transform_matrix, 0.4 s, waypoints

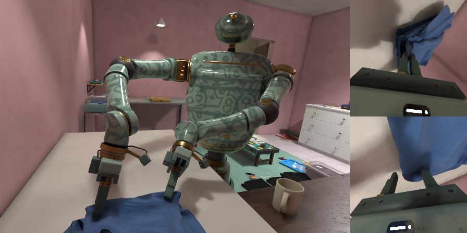R 607 -366 899, 33 -14 -94, 88 42 25, 60. L 546 -202 910, 77 -18 -61, 64 22 74, 7. Base. Camera 976 -158 1227, -97 -9 -22, -11 99 7
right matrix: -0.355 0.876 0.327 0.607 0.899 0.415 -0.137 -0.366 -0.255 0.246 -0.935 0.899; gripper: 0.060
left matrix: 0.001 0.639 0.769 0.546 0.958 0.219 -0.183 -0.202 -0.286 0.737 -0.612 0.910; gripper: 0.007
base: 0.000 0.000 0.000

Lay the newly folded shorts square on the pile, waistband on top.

right matrix: -0.354 0.876 0.328 0.607 0.900 0.415 -0.137 -0.366 -0.256 0.246 -0.935 0.896
left matrix: 0.000 0.640 0.768 0.546 0.958 0.220 -0.184 -0.202 -0.286 0.736 -0.613 0.909; gripper: 0.005
